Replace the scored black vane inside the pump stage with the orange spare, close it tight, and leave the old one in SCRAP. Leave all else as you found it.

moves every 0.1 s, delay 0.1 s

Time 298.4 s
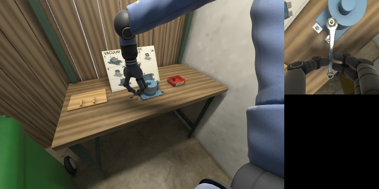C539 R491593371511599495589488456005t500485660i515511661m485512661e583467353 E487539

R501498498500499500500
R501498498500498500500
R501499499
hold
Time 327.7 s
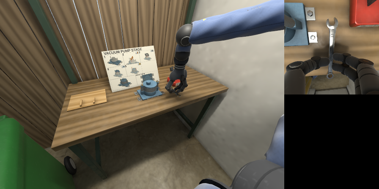C539 R559606391508600503595491530005t500484659i515511661m485511660e641488335 E487539

R499497499
R499489499t500512493i500489493m500491494e500495497
R499479499e500491493
R498471498e500490492
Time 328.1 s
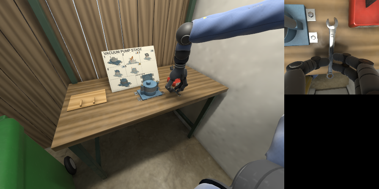C539 R559602391508600503595491530005t500484659i515511661m485511660e641486333 E487539

R496467496t500513493i500487492m500490494e499488491
R486473491500501500500
R477482485
R472491481500502499500
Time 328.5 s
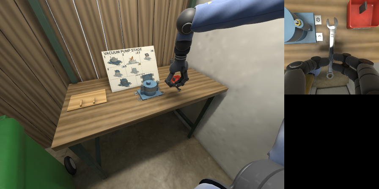C539 R553591388508600503595491529005t500484659i515511661m485511660e638480331 E487539

R470496480
R470499480500502500500e485493508
R472499481500502501500e486493506
R480502486
